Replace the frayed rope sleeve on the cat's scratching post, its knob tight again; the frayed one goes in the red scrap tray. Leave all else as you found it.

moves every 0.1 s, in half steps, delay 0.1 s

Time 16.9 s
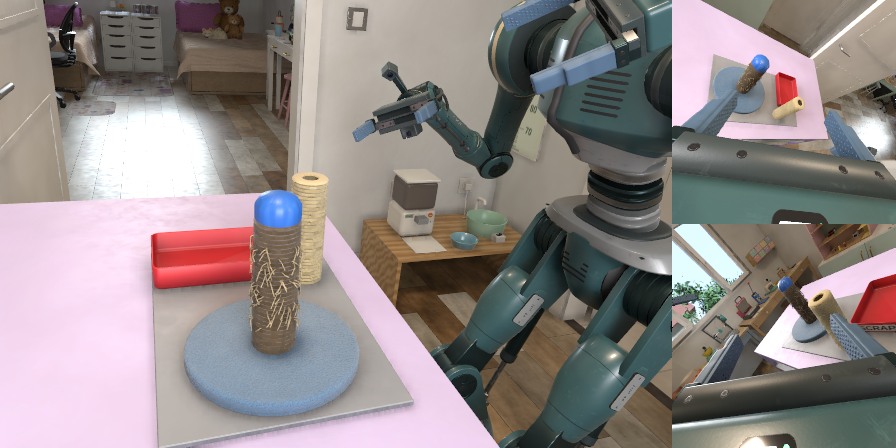C524 R523558477458508409420544541110e600592564 L548515397415550516492458590110e638526341

hold
B505500500
B517500500
B528500500
B531500500
B520500500
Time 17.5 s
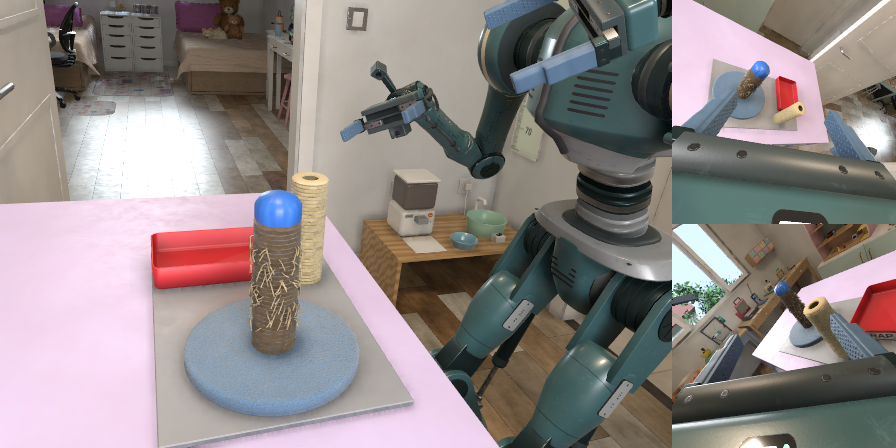C524 R516558474458508410420544541110e594592562 L540515394415550516492458590110e633526339

hold
hold
hold
hold
hold
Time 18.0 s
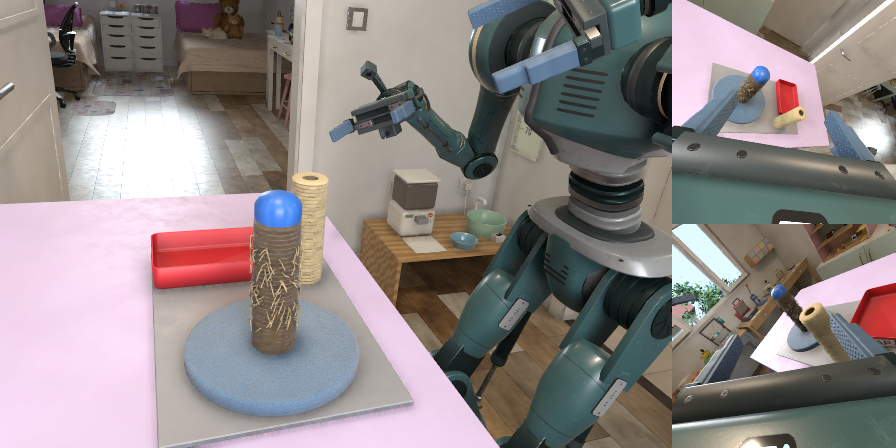C524 R513558473458508409420544541110e589592560 L537515393415550516492458590110e628526337

hold
L494506501496504497500
L486514502493510493500
L473522502490516488500
L467530503486520486496
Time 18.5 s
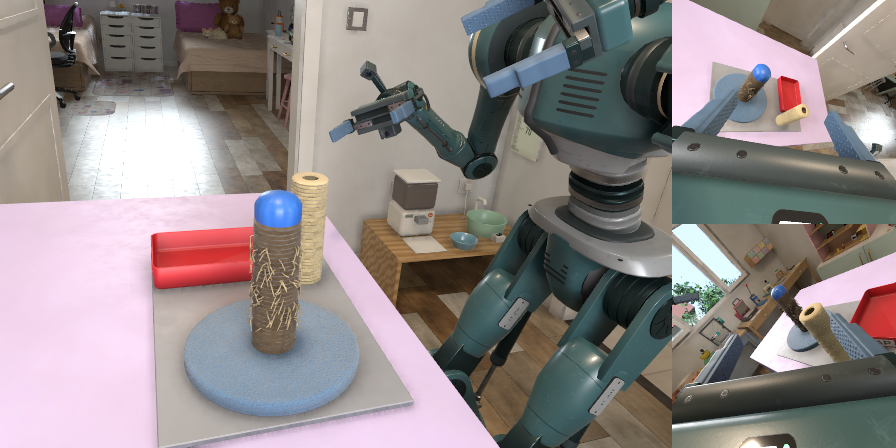C524 R513558473458508410420544541110e589592560 L536517394417552517494460592110e625527337

L463534504483524483500
L463536506481526483500
L463536506481526483500
L461536504481526483497
L461534502481526483500
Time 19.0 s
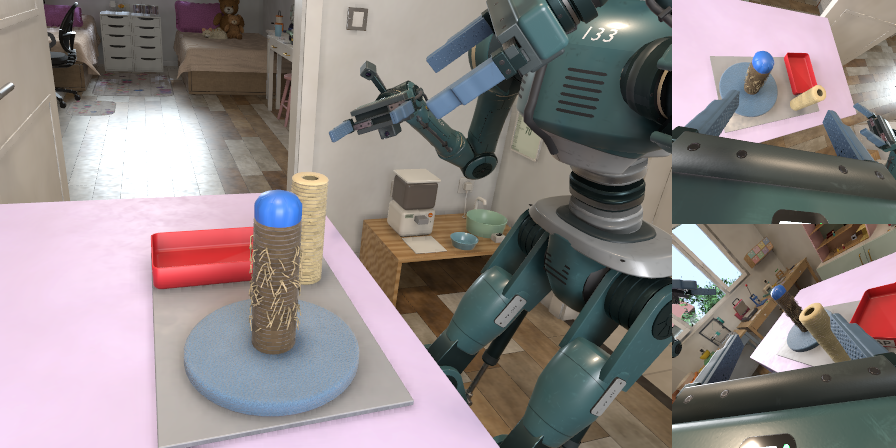C524 R513558473458508410420544541110e589592560 L525526395432569525512476596103e609531339

L463534502483524483500
L463534502483524483500
L463536502481526483497
L463536502481526483500
L463534502481526483500
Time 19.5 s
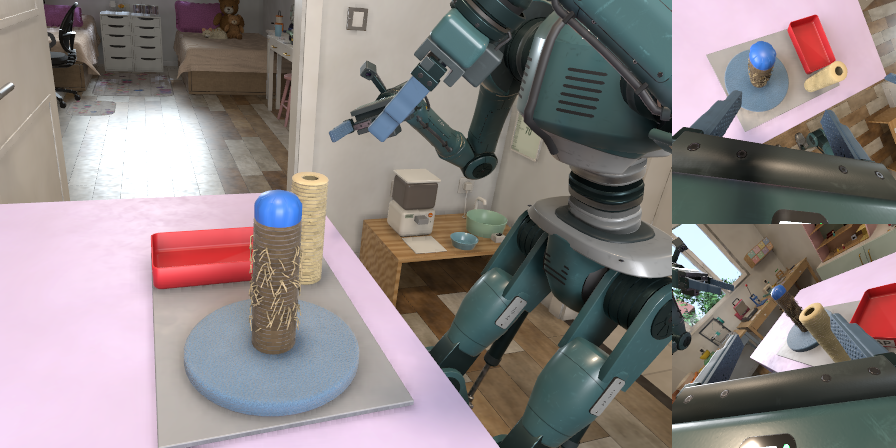C524 R513558473458508410420544541110e589592560 L515536395451583527533489594100e593532343

L464532500481526483500
L464532500481524483497
L462534500483524483500
L462532500483526483500
L462532498481526483500
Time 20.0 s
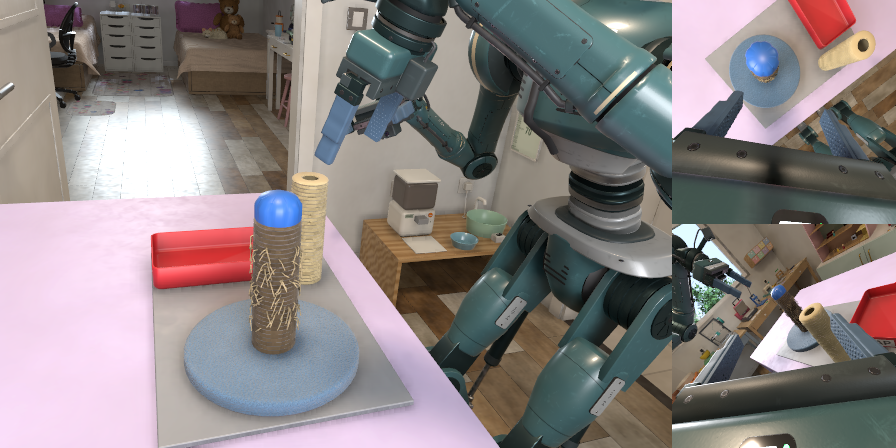C524 R513558473458508410420544541110e589592560 L505544395472594521553497585097e578530351

L462530498481526483497
L462530500481526483500e455474541
L462528500480526485500e454468543
L462526498482524485500e457474550
L464524496484522485500
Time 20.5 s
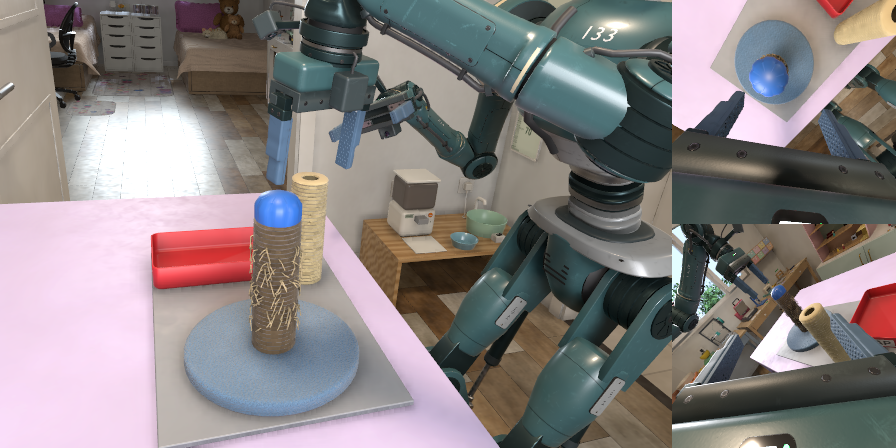C524 R513558473458508410420544541110e589591560 L495552394490599509570500571094e565524362

L472518497488516488500
L482510499491510492497
L492504499494506497497
L498502500
hold
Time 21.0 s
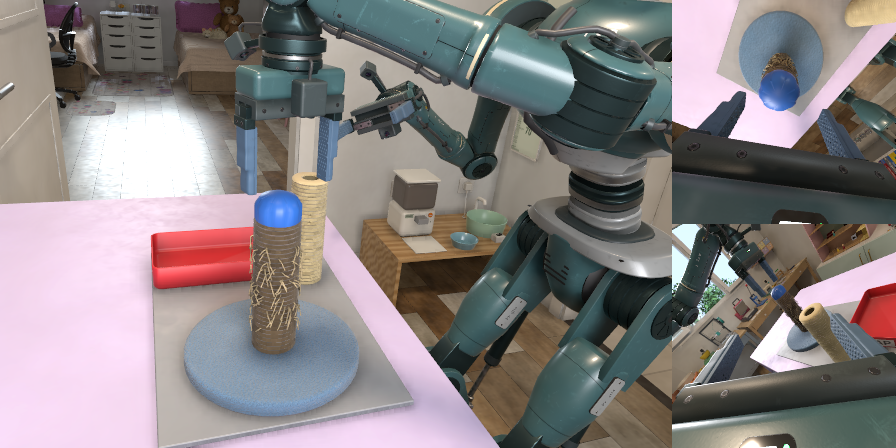C524 R513558473458508410420544541110e589592560 L489556394501600500579500561091e557521373

hold
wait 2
L494508499500500500495
L490518500500500500484
L488530502
L489536502500500500492
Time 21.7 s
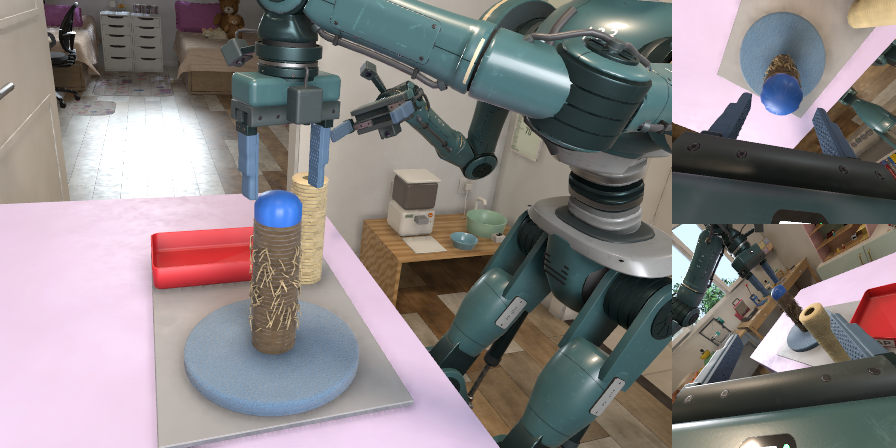C524 R513558473458508410420544541110e589592560 L487558394500600500579500561075e557521373

L494532501
L498524502
L500514500
hold
hold
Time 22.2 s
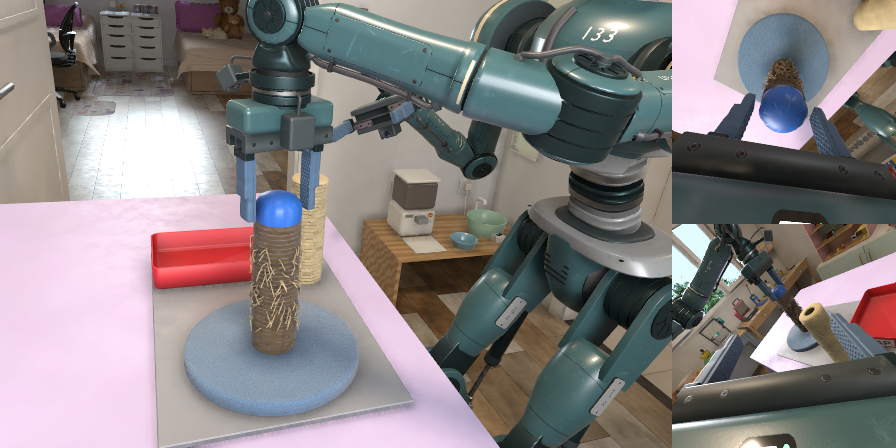C524 R513558473458508410420544541110e589592560 L486565394500600500579500561070e556525374

L500500500500500500472
hold
hold
hold
hold
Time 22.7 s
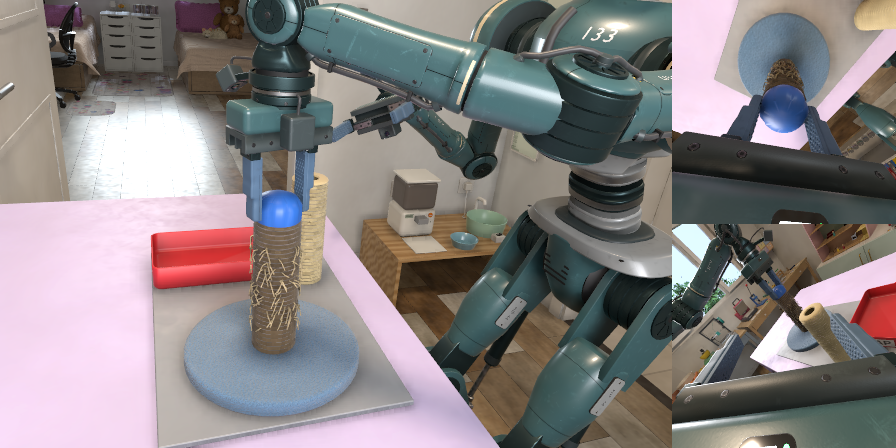C524 R513558473458508410420544541110e589592560 L486565394500600500579500561053e556525374

hold
L500498500502496500500
L500500500500478500500
L500500500500454500500
L500500500500426500500
L500500500500404500500
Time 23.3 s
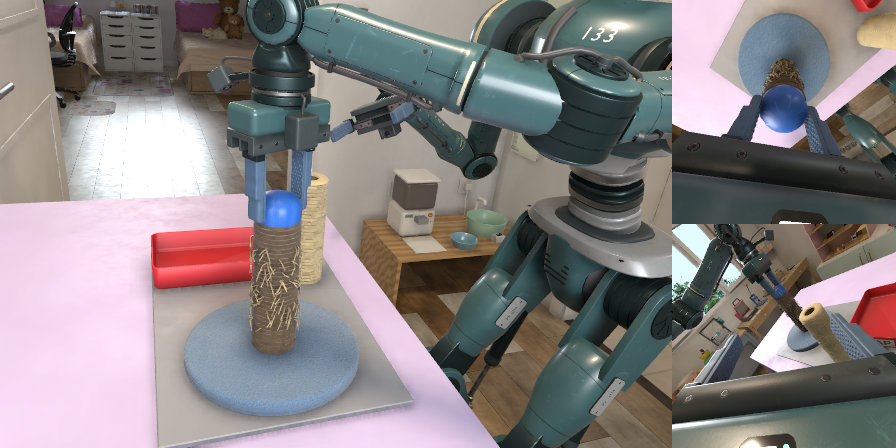C524 R513558473458508410420544541110e589592560 L486565394500600500568500573053e556525374

L500500500500396500500
L500500500500394500500
L500500500498394500500
L500500500498394500500
L500500500498394500500
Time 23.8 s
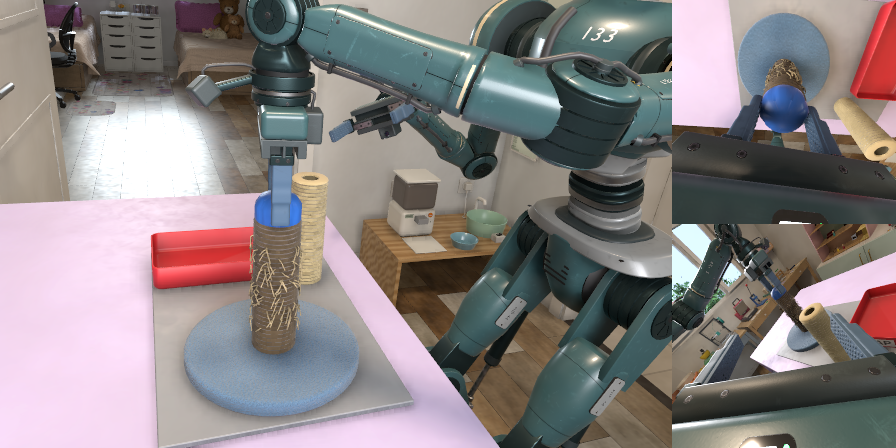C524 R513558473458508409420544541110e589592560 L486565394500600501473499596053e556526374

L500500500498392500500
L500500500498394500500
L500500502498394500500
L500500502498394498500
L500500502498394498500
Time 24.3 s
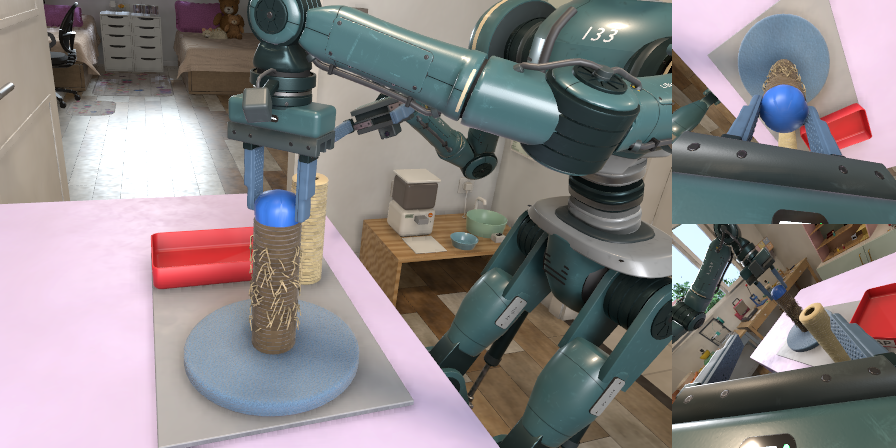C524 R513558473458508409420544541110e589592560 L486565394499600500405499531053e556527374

L502500502500394498500
L502500502500394498500
L500500502500394498500e496514510
L500500502500402498500
L500500502500438500500
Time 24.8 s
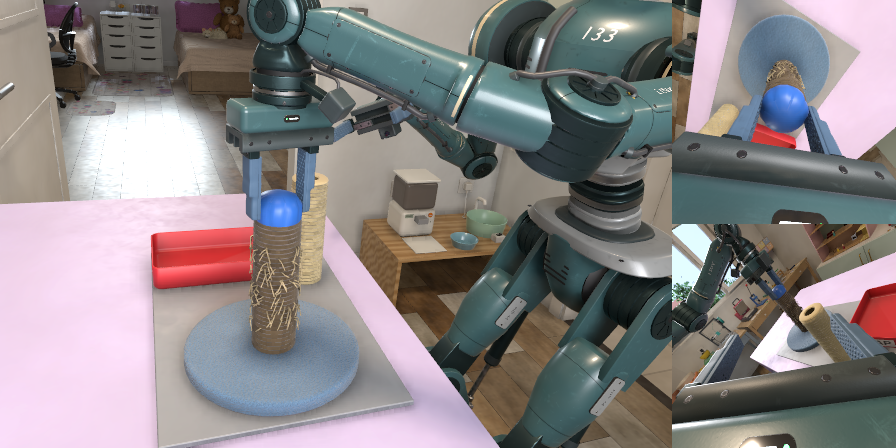C524 R513558473458508410420544541110e589592560 L486565394500600500422500438053e556529375

hold
hold
hold
L500500502502500500512
L500500500
hold
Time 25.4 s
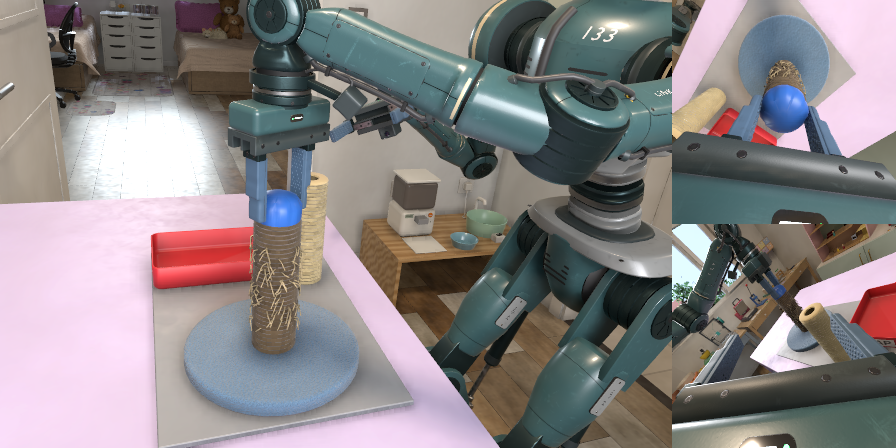C524 R513558473458508410420544541110e589591560 L486565394500600500434500425054e556530376

hold
L500500500500524500500
L500500500500570500500
L500498500500600500500
L500498498500610500500
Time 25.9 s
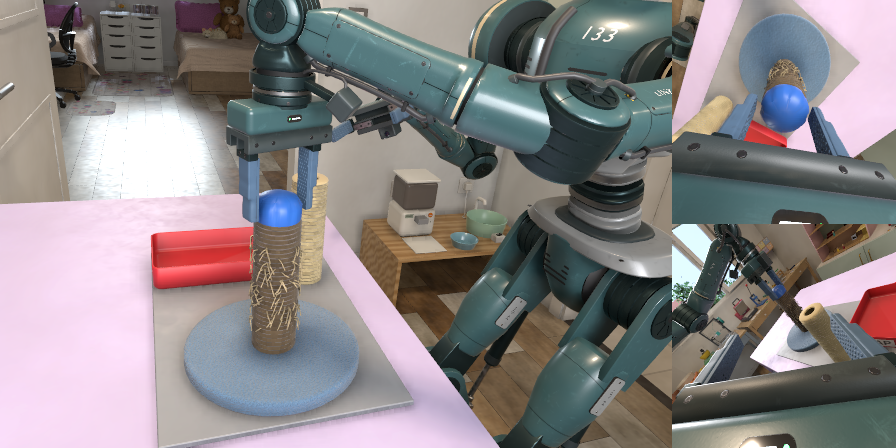C524 R513558473458508410420544541110e589592560 L486565394500600500418500442065e556530375

L500500498500614500500
L500500500500614500500
L500500500500612500500
L500500500500612500500
L500500500502614500500
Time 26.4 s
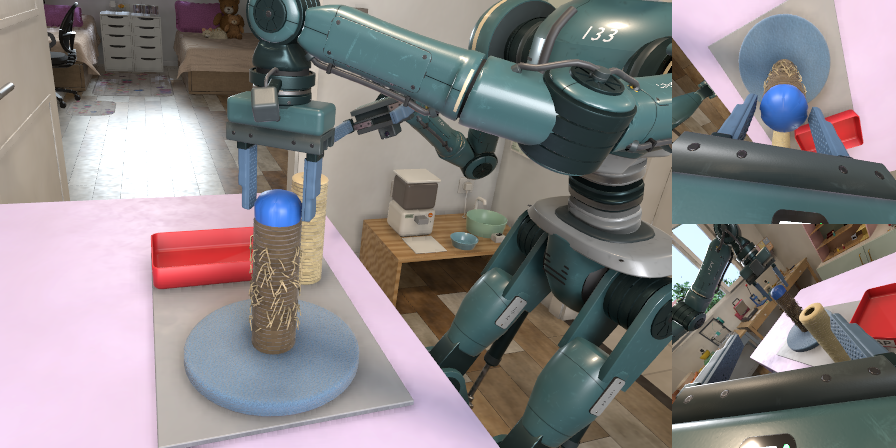C524 R513558473458508409420544541110e589592560 L486565394500600500408500540065e556527374

L500500500502614500500
L500500500500614500500
L500500500500612500500
L500500500500614500500
L500500500500612500500
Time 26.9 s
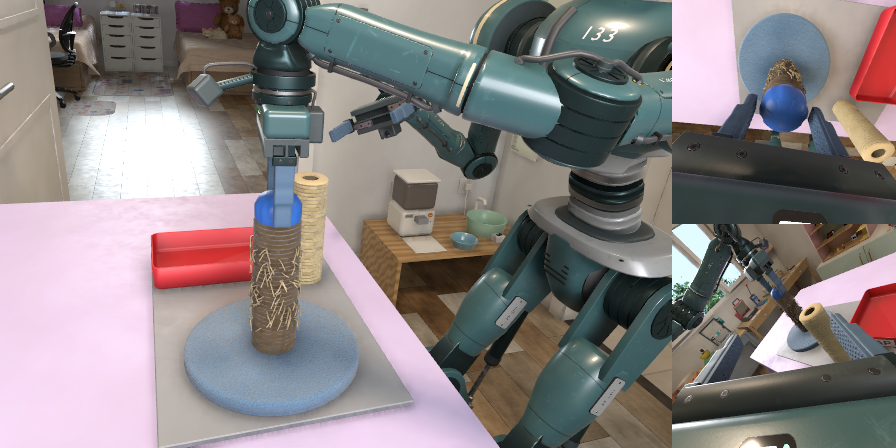C524 R513558473458508409420544541110e589592560 L486565394500600500489500599065e556525374

L500500500500614500500
L500500500502614500500
L498498500502614500500
L500500500500614500500
L500500500500614500500
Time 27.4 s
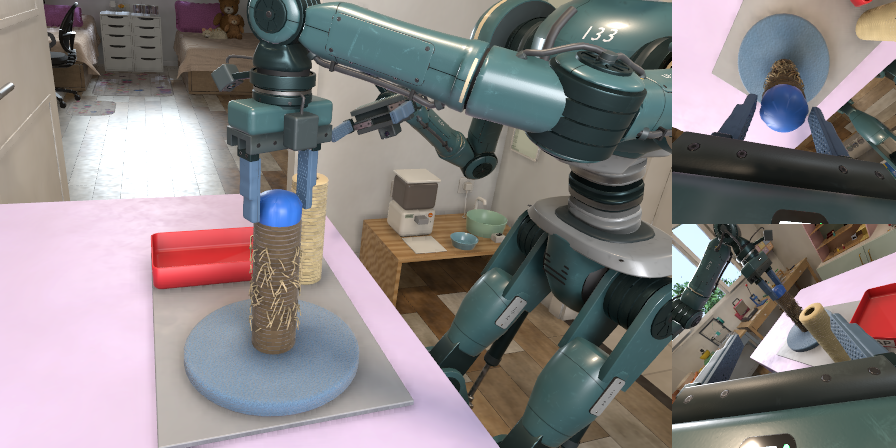C524 R513558473458508409420544541110e589592560 L486564394500600500580500560065e557524373

L500500500500614500500
L500500500500612500500
L500500500500612500500
L500500500500612498500
L500500500500612498500
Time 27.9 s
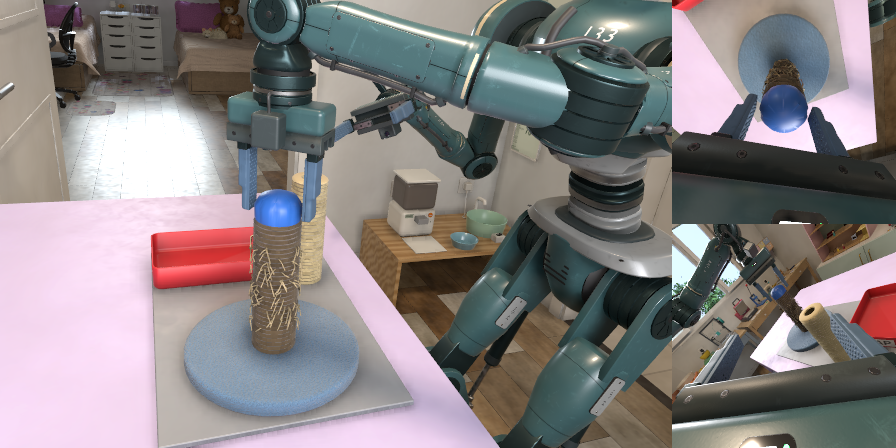C524 R513558473458508409420544541110e589592560 L486565394500600500592500461065e557523373

L500500500500614500500
L500500500502612500500
L500500500500588500500
L500500500500546500500
hold
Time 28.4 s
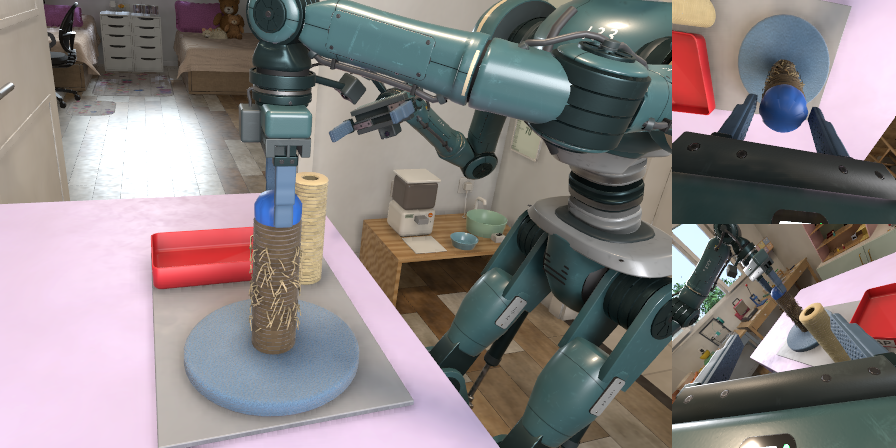C524 R513558473458508409420544541110e589592560 L486565394500600500519500402065e557522373

hold
L500500500500498500482
hold
L500502500500500500500
hold
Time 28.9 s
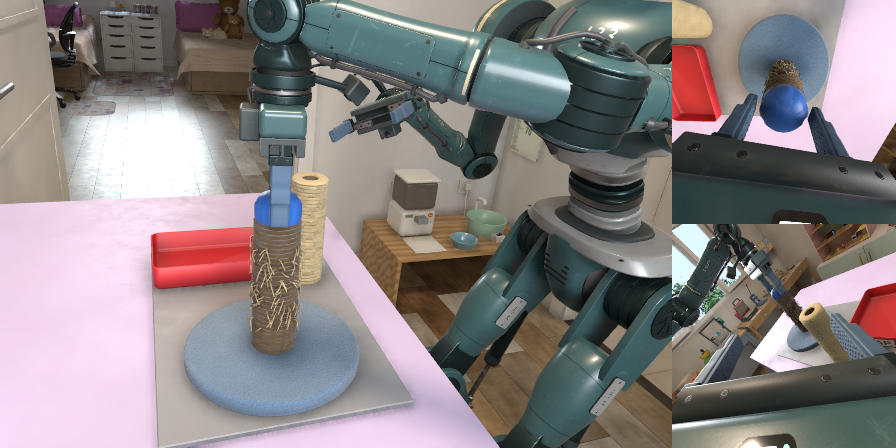C524 R513558473458508409420544541110e589592560 L486564394500600500514500401065e557522373

hold
hold
hold
hold
hold
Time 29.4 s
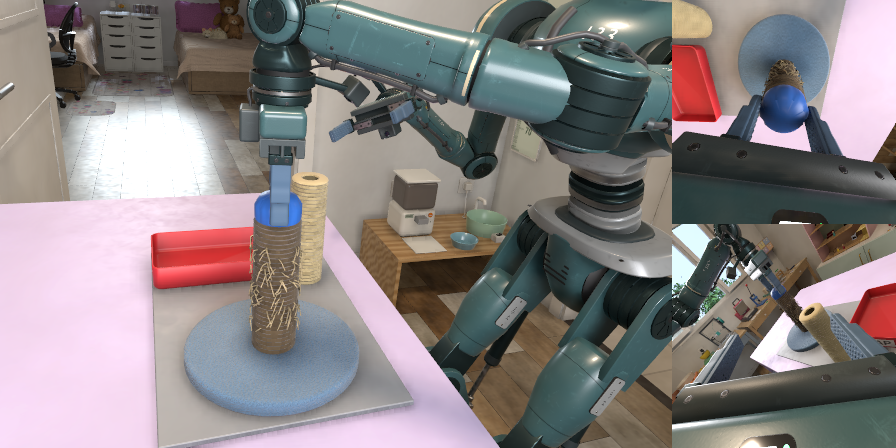C524 R513558473458508410420544541110e589592560 L486565394500600500514500401054e557522373

hold
L500498500500474500490e498508502
L500498500500430500500
L500496500500398500500
L500496500500390500500
L500494500500388500500
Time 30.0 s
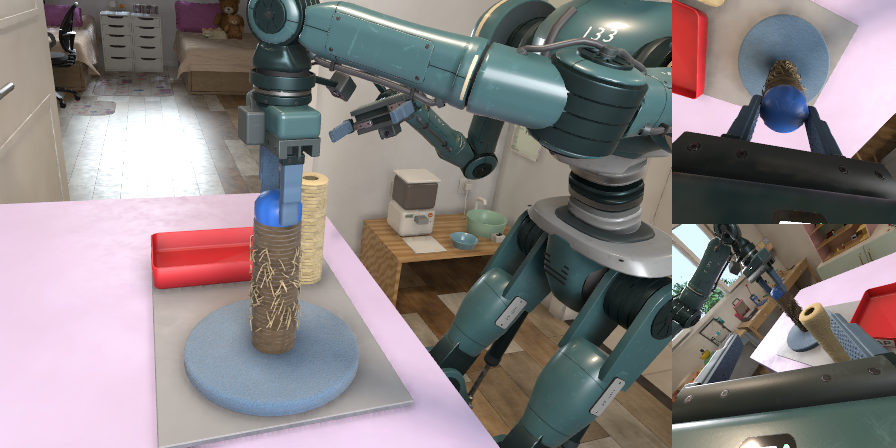C524 R513558473458508410420544541110e589592560 L486565394500600500546500411054e557523373

L500494500498386500500
L500494500498386500500
L500494500498386500500
L500494500498386500500
L500494500500388500500
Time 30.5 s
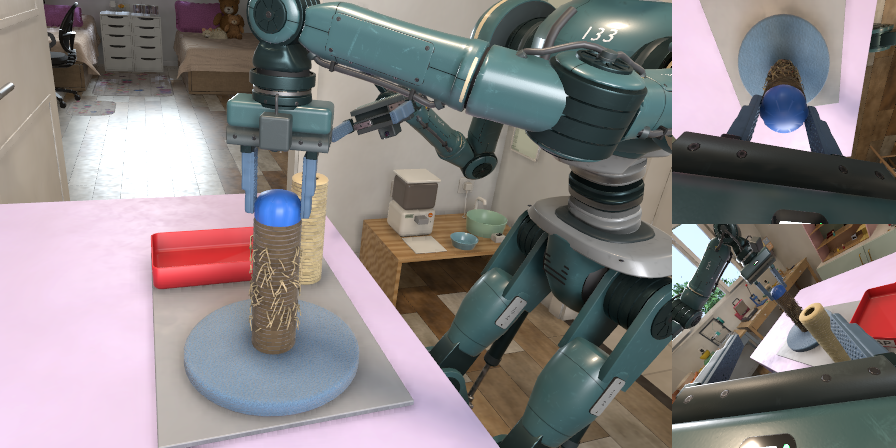C524 R513558473458508410420544541110e589592560 L486565394500600500600500505054e557524373

L500494500500388500500
L500494500500388500500
L500494500500386500500
L500494500500386500500
L500494500500386500500
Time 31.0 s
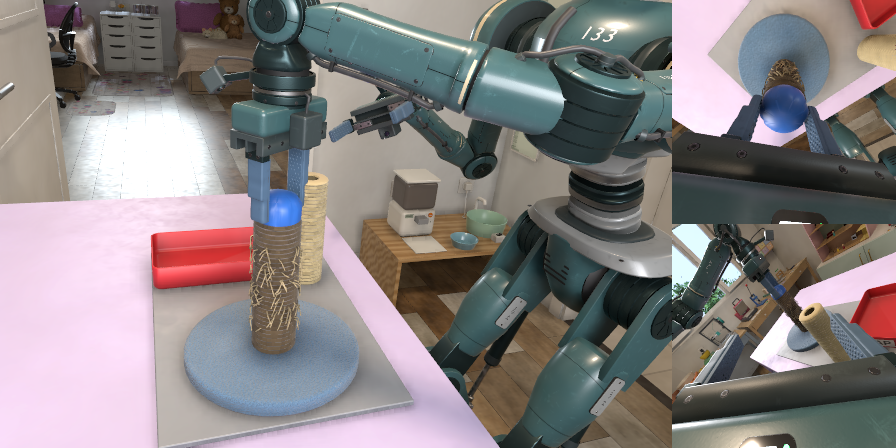C524 R513558473458508410420544541110e589592560 L486565394500600500546500589054e557525373

L500494500500388500500
L500494500498386500500
L500494500498388500500
L500494500498386500500e495508507
L500494500498386500500
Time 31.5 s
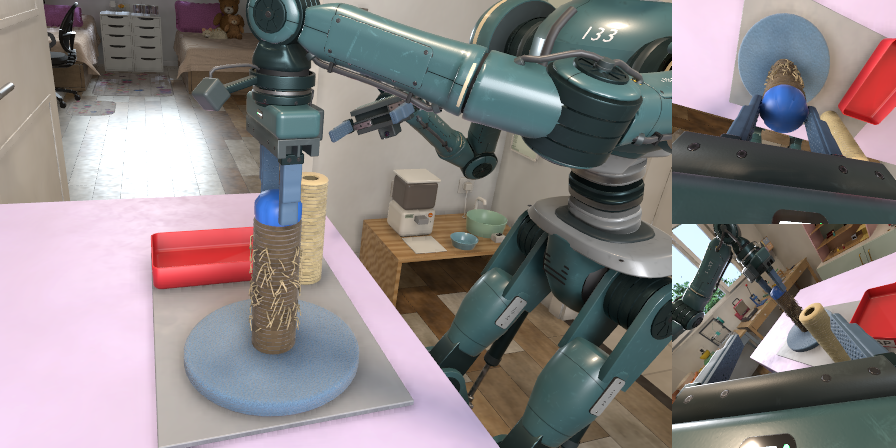C524 R513558473458508410420544541110e589592560 L486564394500600500447500585054e556526374

L500494500498386500500
L500494500498386500500
L500494500498388500500
L500494500498386498500
L500494500500386498500
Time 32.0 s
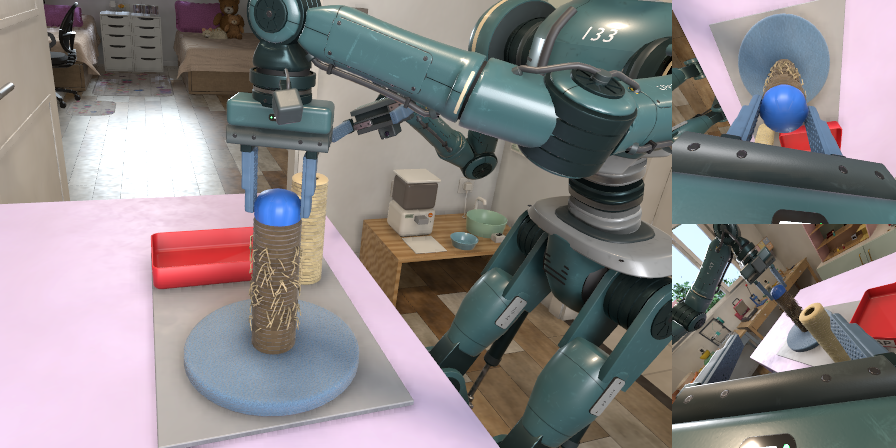C524 R513558473458508410420544541110e589592560 L486564394499600500400499496054e556528374

L502494500500386500500
L502494500500412500500
L500494500500456498500
hold
hold
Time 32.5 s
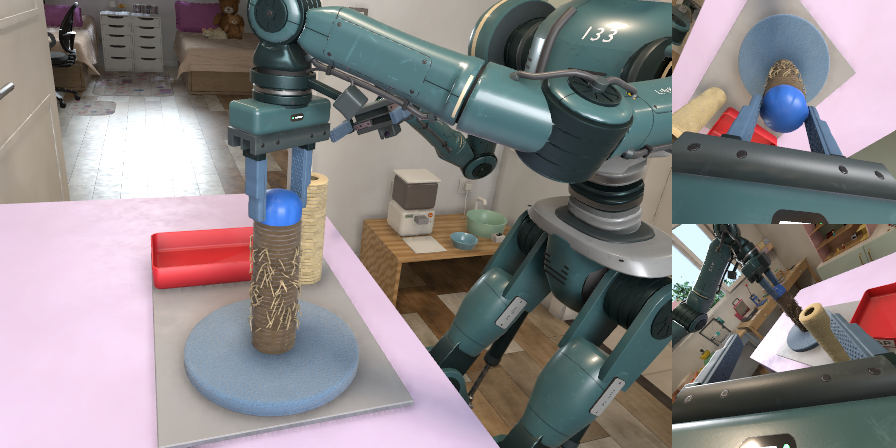C524 R513558473458508410420544541110e589592560 L486564394500600500435500424054e556529375

L500498500500502500511
L500500500500508500500
L502502500500544498500
L502504500500582498500
L500504500500602498500
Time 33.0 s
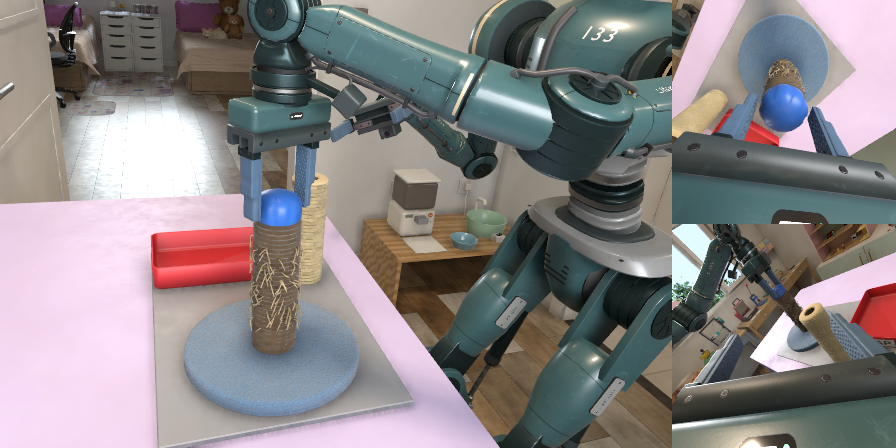C524 R513558473458508409420544541110e589592560 L486564394499600500431499427065e556529375

L500502500502606498500
L500500500502606500500
L500500500500606500500
L502500500500606500500
L500500500500606500500
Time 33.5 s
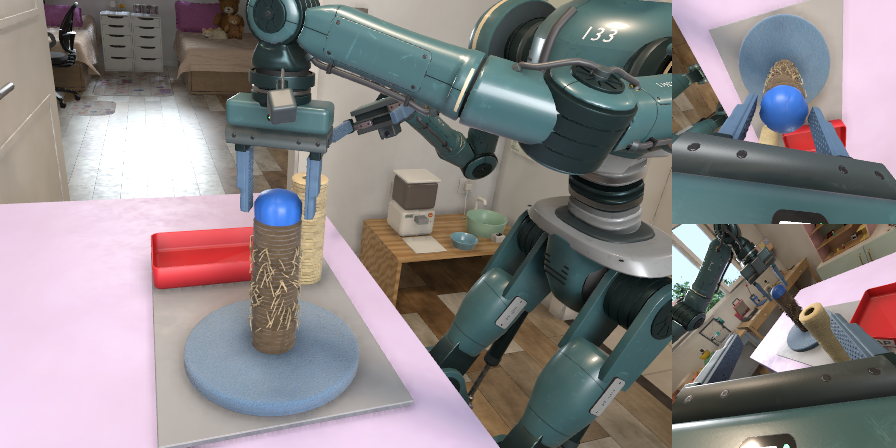C524 R513558473458508410420544541110e589592560 L486564394500600500402500522065e556527375

L500500500502606500500
L500500500502604500500
L500500500500606500500
L500500500500604500500
L500500500500606500500
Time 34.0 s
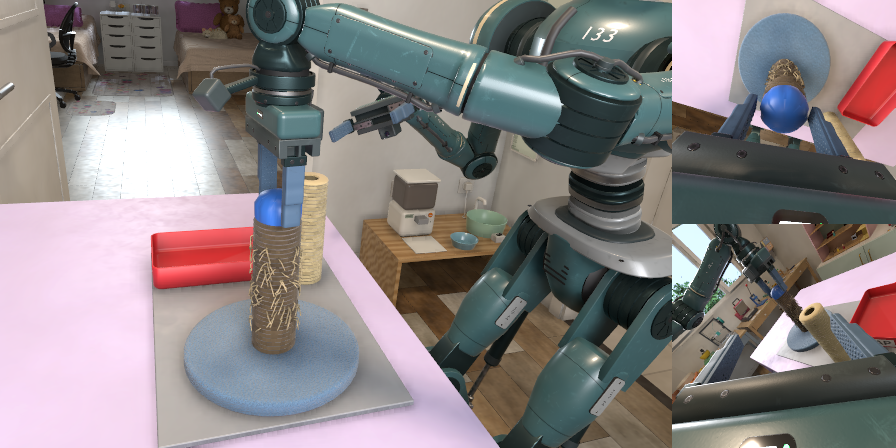C524 R513558473458508410420544541110e589592560 L486565394500600500463500593065e556525374

L500500498500604500500
L500500500502604500500
L500500500502606500500
L500500500500604500500
L500500500500606500500
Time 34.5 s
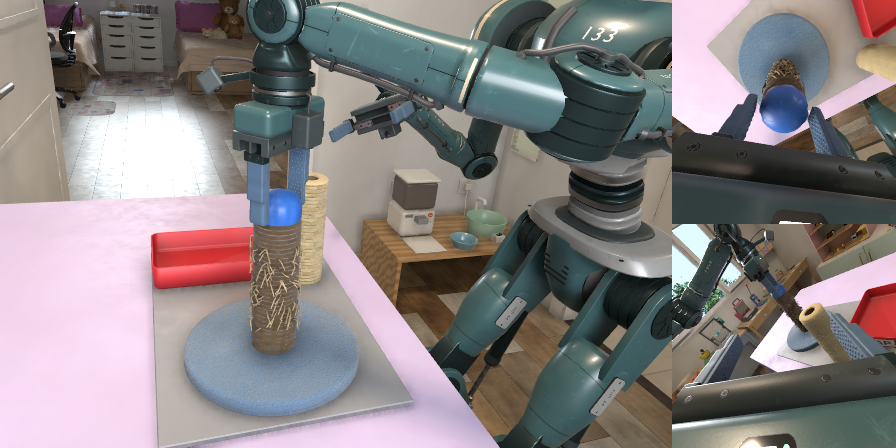C524 R513558473458508409420544541110e589592560 L486565394500600500556500583065e557524373

L500500502500606500500e498502500
L500498500500606500500
L500500500500604500500
L500498500500604500500
L500500500500606498500
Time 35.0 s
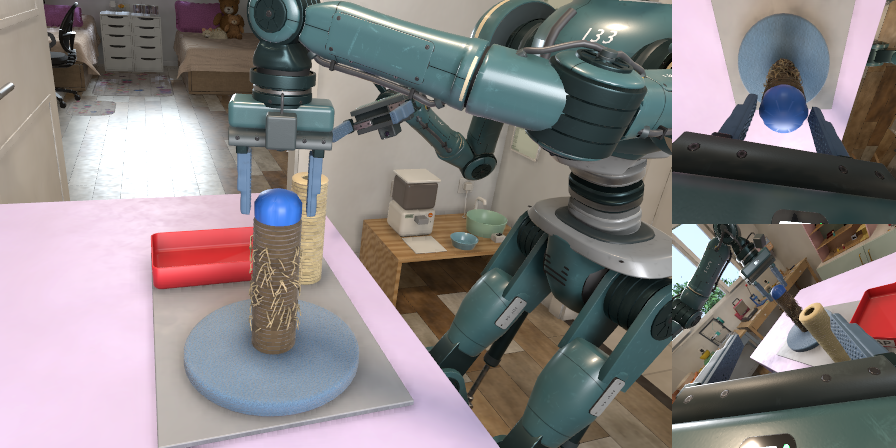C524 R513558473458508410420544541110e589592560 L486565394500600500600500501065e557524373

L500500500500606498500
L500500500502606500500
L500500500502606500500
L500500500500604500500
L498500500500598500500
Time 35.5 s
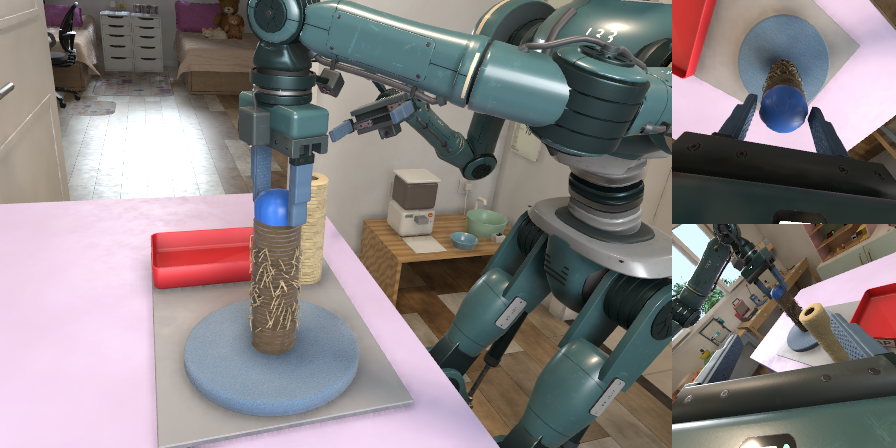C524 R513558473458508409420544541110e589592560 L486564394500600500556500417065e557523373

L500500500500564500500
hold
hold
L500500500500500500483
hold
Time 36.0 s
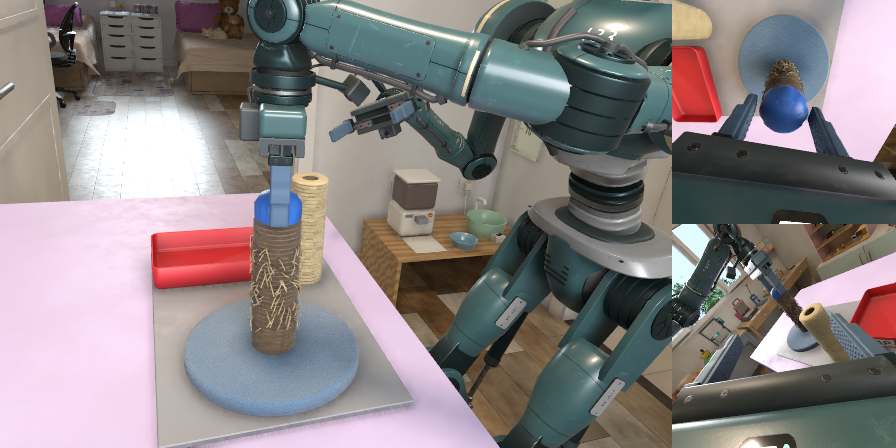C524 R513558473458508410420544541110e589592560 L486564394500600500513500401065e557522373

hold
L500502500
L500502500500492500500
L500500500500452500500
L500500500500412500500
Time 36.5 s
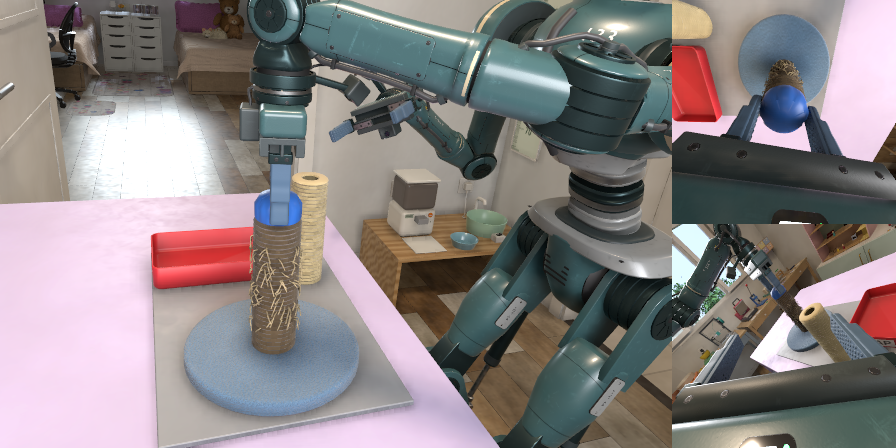C524 R513558473458508410420544541110e589592560 L486564394500600500513500401054e557522373

L500498500500392500490
L500498500500386500500
L500496500500386500500
L500496500500386500500
L500496500498388500500e497506504
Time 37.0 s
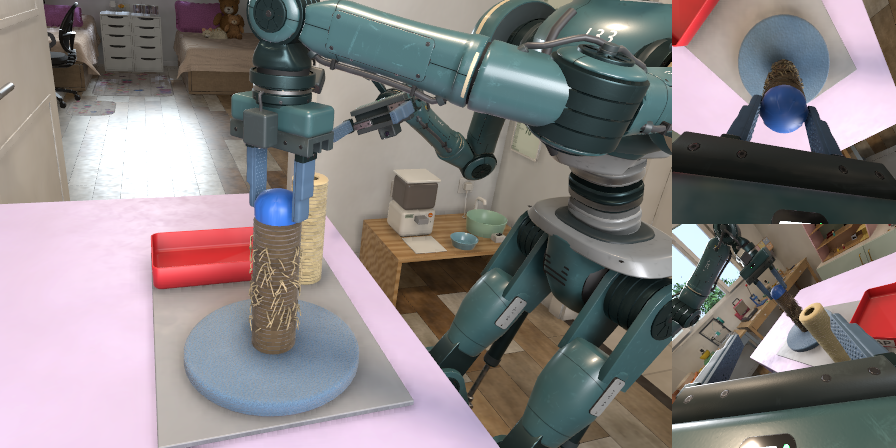C524 R513558473458508410420544541110e589592560 L486564394500600500589500454054e557523373

L500496500498386500500
L500496500500386500500
L500496500500386500500
L500496500500388500500
L500496500500388500500
